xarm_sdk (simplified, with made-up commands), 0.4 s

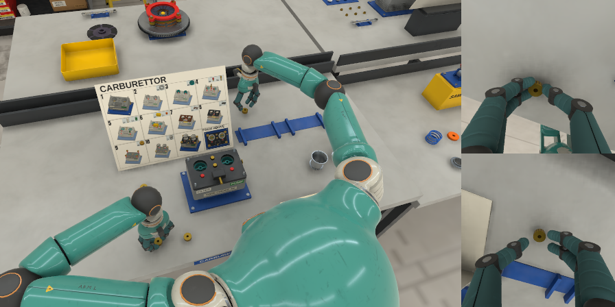R 629 -349 44, 0 1 -100, 8 -100 -1, 29, tips 0 -23 146, 12 23 146, -12 23 146. L 347 204 19, -1 1 -100, 7 -100 -1, 11, tips 0 14 145, 12 -13 147, -12 -16 147. Base. Camera -35 287 932, 45 -40 -80, -60 -80 6
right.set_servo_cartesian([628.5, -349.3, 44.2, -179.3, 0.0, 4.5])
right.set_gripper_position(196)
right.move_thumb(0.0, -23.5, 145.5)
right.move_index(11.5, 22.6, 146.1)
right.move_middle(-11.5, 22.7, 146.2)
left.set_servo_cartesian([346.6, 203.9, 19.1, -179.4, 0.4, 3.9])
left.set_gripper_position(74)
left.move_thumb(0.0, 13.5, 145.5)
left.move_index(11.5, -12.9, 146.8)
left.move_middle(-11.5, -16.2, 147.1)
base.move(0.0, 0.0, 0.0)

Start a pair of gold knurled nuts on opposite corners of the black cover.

right.set_servo_cartesian([628.7, -350.2, 22.1, -179.3, 0.1, 4.5])
right.set_gripper_position(136)
right.move_thumb(0.0, -19.0, 145.5)
right.move_index(11.5, 19.1, 146.1)
right.move_middle(-11.5, 19.2, 146.2)
left.set_servo_cartesian([346.6, 203.9, 18.7, -179.5, 0.4, 3.9])
left.set_gripper_position(0)
left.move_thumb(0.0, -3.3, 137.6)
left.move_index(11.5, -1.7, 142.7)
left.move_middle(-11.5, -2.6, 142.5)
